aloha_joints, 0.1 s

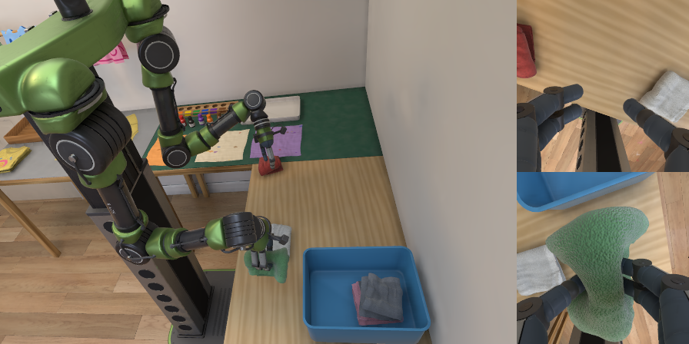R joints 10 -15 130 41 -104 107, 372 -198 213, 5 -1 -100, -22 -97 0, 21, tips 0 -19 144, 12 19 146, -12 20 146. L joints 23 -17 129 47 -108 103, 349 243 206, 3 -7 -100, 33 -94 7, 42, tips 0 30 145, 12 -29 147, -12 -29 147. Torso joints 758. Base. Camera 542 -756 1062, -18 73 -66, 98 9 -17
[0.409, -0.289, 2.247, 0.823, -1.889, 1.802, 0.33, 0.000, 0.030, 0.145, 0.012, -0.029, 0.147, -0.012, -0.029, 0.147, 0.167, -0.261, 2.261, 0.723, -1.818, 1.860, 0.17, 0.000, -0.019, 0.144, 0.012, 0.019, 0.146, -0.012, 0.020, 0.146, 0.758, 0.000, 0.000, 0.000]

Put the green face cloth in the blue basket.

[0.409, -0.289, 2.246, 0.823, -1.889, 1.802, 0.34, 0.000, 0.031, 0.145, 0.012, -0.029, 0.147, -0.012, -0.029, 0.147, 0.168, -0.252, 2.255, 0.693, -1.742, 1.966, 0.05, 0.000, -0.011, 0.142, 0.012, 0.012, 0.144, -0.012, 0.013, 0.144, 0.758, 0.000, 0.000, 0.000]
